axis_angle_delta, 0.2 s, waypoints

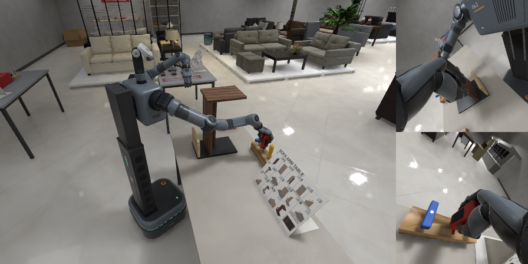R 691 -558 894, 3 -3 -100, 73 -68 4, 35, tips 8 25 122, 26 74 124, 6 79 124, -15 71 121. L 460 83 1199, -6 -10 -99, 47 88 -12, 10, tips 17 -34 123, 25 -60 124, 6 -60 125, -14 -61 120. Base. Camera -471 -1195 1799, 53 64 -56, 77 -64 -1

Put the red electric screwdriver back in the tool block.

right position: 0.0 0.0 0.1; rotation: 0.58 0.79 -0.22 0.2; gripper: 2.0; thumb: 0.3 1.2 -0.2; index: -0.1 -0.7 -0.1; middle: 0.0 -0.5 -0.1; ring: 0.0 0.0 0.0
left position: 0.0 0.0 0.1; gripper: 1.1; thumb: 0.0 -0.1 0.0; index: 0.0 0.1 0.0; middle: 0.0 0.1 0.0; ring: 0.1 0.0 0.0
base: 0.0 0.0 0.0
